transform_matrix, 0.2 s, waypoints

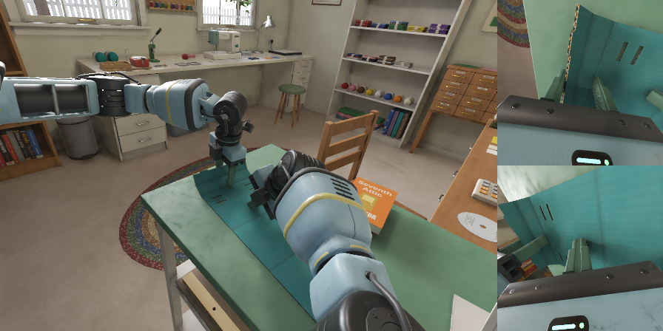R 583 50 15, 2 59 -80, 0 -80 -59, 0. L 584 185 24, 1 12 -99, -2 -99 -12, 46. Base. Camera 245 -308 429, 56 64 -52, 78 -62 7
right matrix: 1.000 0.003 0.018 0.583 -0.008 -0.804 0.595 0.050 0.017 -0.595 -0.804 0.015; gripper: 0.000
left matrix: 1.000 -0.018 0.009 0.584 -0.019 -0.993 0.115 0.185 0.007 -0.115 -0.993 0.024; gripper: 0.046
base: 0.000 0.000 0.000

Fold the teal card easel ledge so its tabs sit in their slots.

right matrix: 1.000 -0.003 0.013 0.583 -0.010 -0.818 0.576 0.049 0.009 -0.576 -0.818 -0.003
left matrix: 1.000 -0.018 0.006 0.585 -0.018 -1.000 0.016 0.180 0.006 -0.016 -1.000 0.020
